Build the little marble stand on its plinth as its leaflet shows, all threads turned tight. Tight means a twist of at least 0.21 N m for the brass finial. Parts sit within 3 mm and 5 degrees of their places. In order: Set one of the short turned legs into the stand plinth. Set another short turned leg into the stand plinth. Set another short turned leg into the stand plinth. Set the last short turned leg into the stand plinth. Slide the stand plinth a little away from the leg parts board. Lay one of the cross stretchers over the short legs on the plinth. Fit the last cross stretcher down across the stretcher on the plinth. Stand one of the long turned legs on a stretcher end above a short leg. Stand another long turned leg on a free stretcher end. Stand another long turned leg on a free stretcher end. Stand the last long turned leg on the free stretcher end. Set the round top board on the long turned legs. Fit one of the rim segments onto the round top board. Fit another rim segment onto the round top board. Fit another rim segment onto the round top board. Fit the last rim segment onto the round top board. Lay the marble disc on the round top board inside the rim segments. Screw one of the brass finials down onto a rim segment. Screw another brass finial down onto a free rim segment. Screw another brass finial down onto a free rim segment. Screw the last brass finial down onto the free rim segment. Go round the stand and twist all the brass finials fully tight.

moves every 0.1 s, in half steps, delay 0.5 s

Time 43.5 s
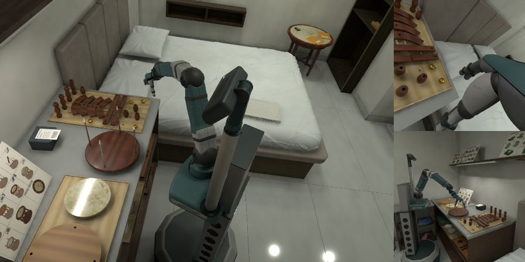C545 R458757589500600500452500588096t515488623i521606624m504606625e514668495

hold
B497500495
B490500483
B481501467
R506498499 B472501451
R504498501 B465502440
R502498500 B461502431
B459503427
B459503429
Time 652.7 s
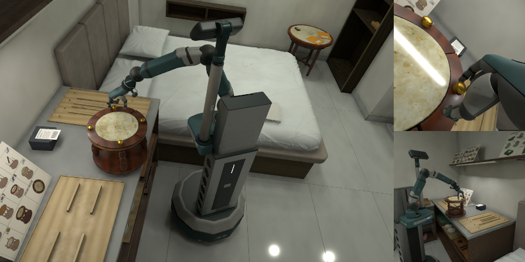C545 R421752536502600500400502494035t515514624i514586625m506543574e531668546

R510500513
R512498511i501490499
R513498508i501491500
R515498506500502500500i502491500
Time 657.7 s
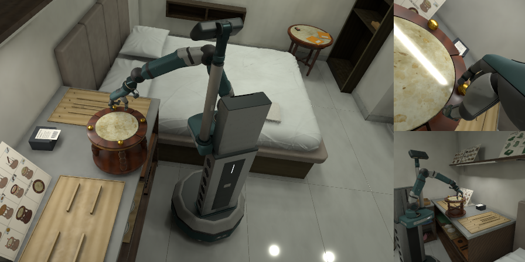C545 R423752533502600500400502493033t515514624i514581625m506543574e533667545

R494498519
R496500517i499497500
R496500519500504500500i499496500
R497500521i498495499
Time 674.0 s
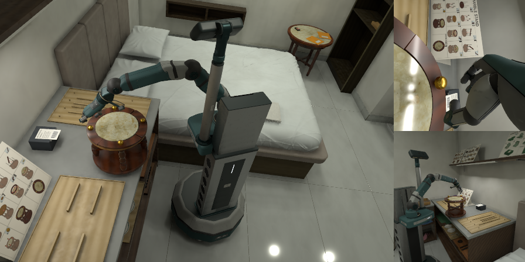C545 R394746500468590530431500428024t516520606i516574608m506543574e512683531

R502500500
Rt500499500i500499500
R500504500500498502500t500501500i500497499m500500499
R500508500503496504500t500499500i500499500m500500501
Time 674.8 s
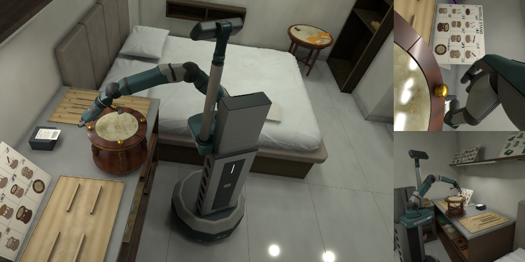C545 R393747497464588531434500424024t516520606i516574608m506543574e512683530

R502528500507492509500
R502524500
R500514500
hold
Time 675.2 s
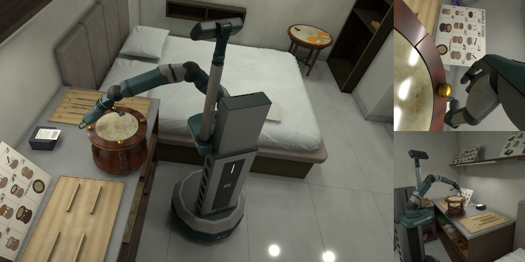C545 R393751497456584533440500420022t516521606i516573608m506543575e513682530

hold
Rt501505500i501495500
hold
Ri501495500
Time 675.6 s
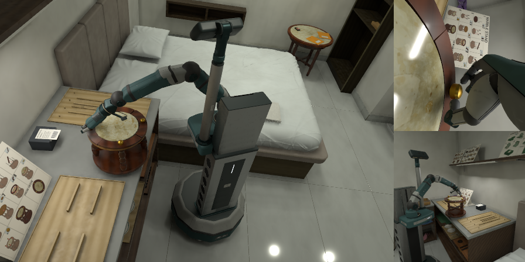C545 R393756497450580533444500417022t516521606i516573608m506543575e512683530

Rt500499500i500495500
Rt500497500i500495500
Ri501495500
Ri501495500
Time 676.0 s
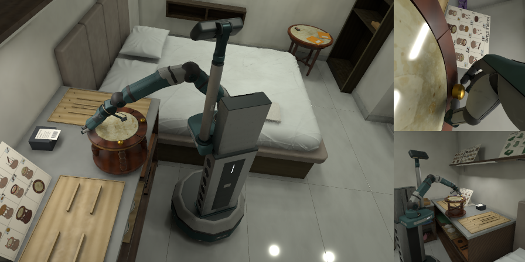C545 R393756497450580533444500417018t517524606i517570608m506543575e512683530

Rt500502499i500498499m500500499
Rt501508498i501494497m500500497
Rt501512496i502490494
Rt501512497i502489494m500500497
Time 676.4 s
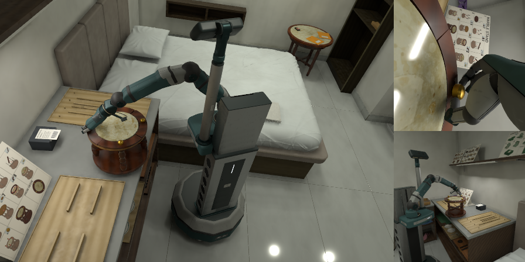C545 R393756497450580533444500417017t517522606i518564608m506543575e512683530

Rt501512496i502487494m500500497
Rt501512496m500500497
Rm500500497
Ri503486493m500500497
hold
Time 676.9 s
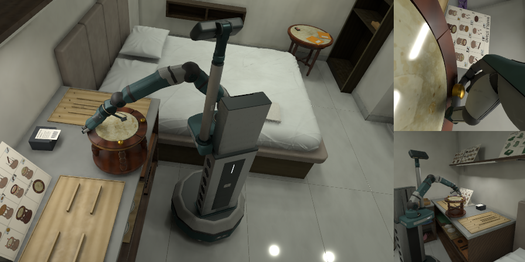C545 R393756497450580533444500417012t517526606i518563607m506543572e512683530

R500500498495506493500m500500497
R500502498490514485500
R500502498485518482500m500500497
R500502500485518482500
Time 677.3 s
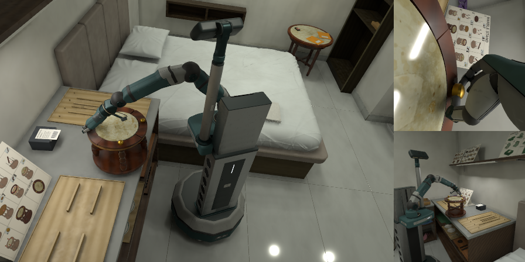C545 R393756497450580534444500417012t517527607i518564608m506543568e512683530

R500502500486520484500
R498502500484522484500t502511494m500501499
R498502500484524484500
R498502500484524484500
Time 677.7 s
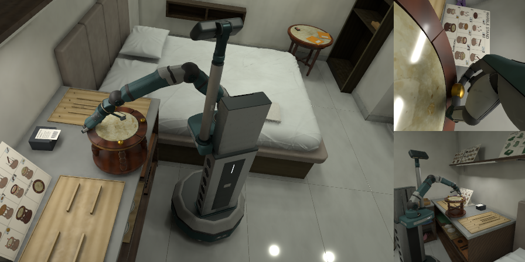C545 R393756497460586532438500422012t517527607i519564608m506543565e511684530

R500502500484526486500
R500502502482526486500
R500502502480528487500
R500502502480530489500
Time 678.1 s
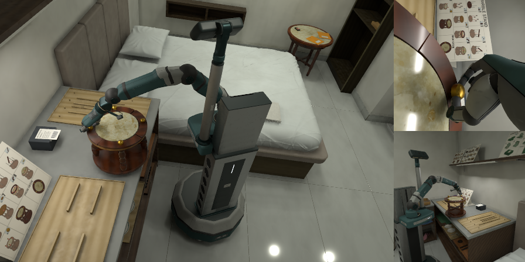C545 R394756497477594526425500434012t516527608i519564608m506544563e508687530

R500502500480530489500
R500502500481530491500
R500504502479532491500
R500504502479532493500
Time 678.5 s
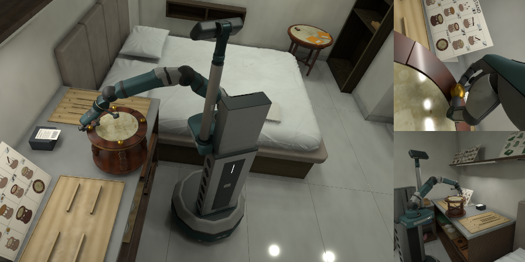C545 R394757497489598518415500447012t516527608i519564608m506544563e506689530

R500504502479532493500
R500504502477532495500t505512494i501486494m500501499
R500504500477532495500
R500504500479530497500
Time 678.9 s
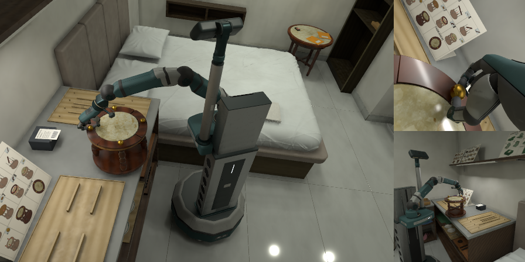C545 R394757497498600505406500467012t515527608i519564608m506544563e506690530

R500504502486518498500
hold
hold
Rt505509496i502489495
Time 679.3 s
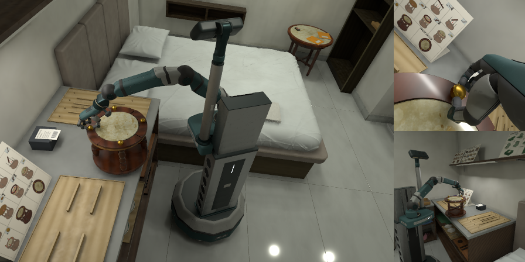C545 R395757496501599489401500489013t514527608i518564609m506545562e506689531

R500504500502498500500t502503499i501496499
R500504500504494499500t500499500i500501500
R500504500506492499500t499496501i499503500
R500502500508490499500t499494500i499505500
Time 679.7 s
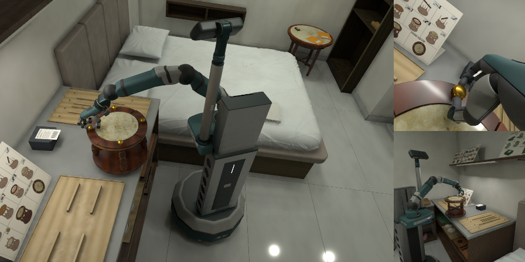C545 R395757496500599483400500496013t514527607i517564609m506545562e507688532

R498500500510486501500t501493499i499510499m500499505
R498498500512484502500t502496499i499507499m500499506
R500498500508488501500t502499499i499504499
Ri500500499m500500506
Rm500500506
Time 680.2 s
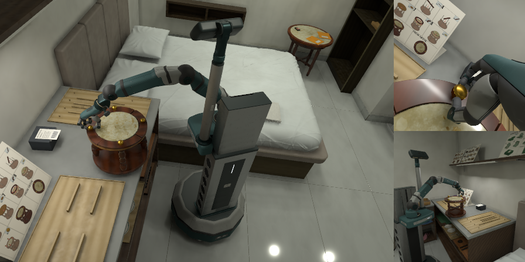C545 R395757496501599487400500491018t514524608i517567609m506545562e507688531

Rt501501500
R500498502t501499500i500501500m500499503
R500490502
R502476500500498500500t500499500
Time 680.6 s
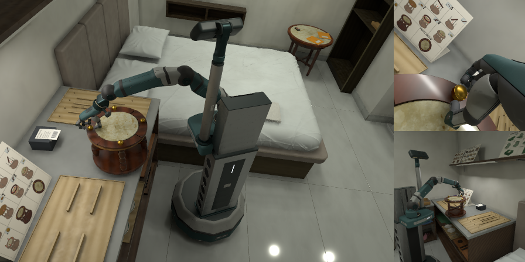C545 R395757496501600493401500483024t515520607i516574608m506544568e506689531

R507454495502496502500
R519438489506490503500
R541438478513474508500
R564452465522460513500
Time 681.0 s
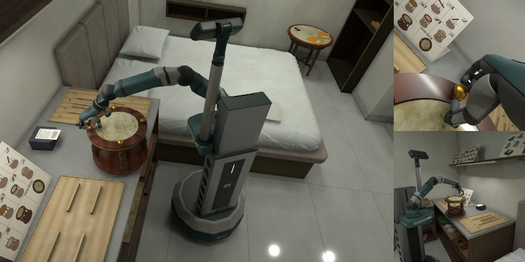C545 R395757496501600493401500483024t516520607i516574607m506544574e506689531

R577472457524454515500
R579492457524452515500
R579506457526452517500
R579512457524452517500
